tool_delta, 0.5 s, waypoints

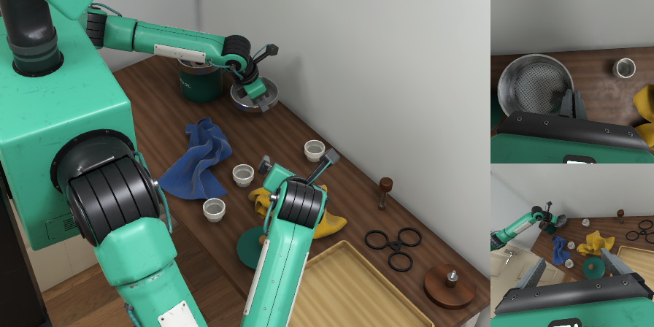R 85 1031 996, 0 54 84, 86 43 -27, 110. L 41 1283 1506, 34 93 14, 37 0 -93, 3. Base. Camera 1386, 0 71 71, 100 1 0

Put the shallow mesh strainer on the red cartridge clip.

R500500500 L512438405510500474497 B500500500
